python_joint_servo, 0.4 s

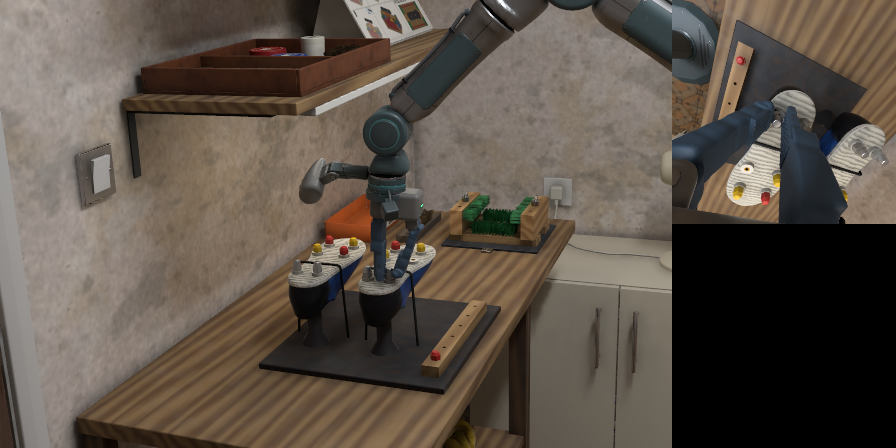R joints 4 47 88 1 41 92, 663 -45 988, 6 0 -100, 99 -11 6, 14. Torso joints 303. Camera 476 1542 1557, 16 -94 -29, -99 -15 -5
arm.servo_j([0.075, 0.821, 1.542, 0.010, 0.713, 1.602])
arm.gripper.move(0.014)
torso.move(0.303)

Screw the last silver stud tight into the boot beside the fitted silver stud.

arm.servo_j([0.064, 0.834, 1.520, -0.073, 0.755, 2.549])
arm.gripper.move(0.009)
